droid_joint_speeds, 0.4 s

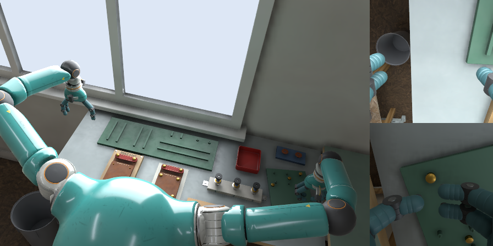R joints 66 110 -59 88 109 -70 -92, 424 -581 51, -2 0 -100, 0 100 0, 14, tips 0 -16 129, 12 15 131, -12 15 131. L joints 126 91 -100 93 -74 81 -65, 527 405 130, 0 1 -100, -1 -100 -1, 106, tips 0 62 145, 12 -61 147, -12 -61 147. Torso joints 370. Base. Camera -392 -209 1158, 69 12 -71, 23 -97 7

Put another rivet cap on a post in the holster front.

[-0.04, -0.05, -0.03, -0.01, -0.02, 0.08, 0.00, 0.89, 0.000, 0.000, 0.000, 0.000, 0.000, 0.000, 0.000, 0.000, 0.000, 0.00, 0.00, 0.00, 0.00, 0.00, 0.00, 0.00, 0.16, 0.000, 0.000, 0.000, 0.000, 0.000, 0.000, 0.000, 0.000, 0.000, 0.000, 0.000, 0.000, 0.000]
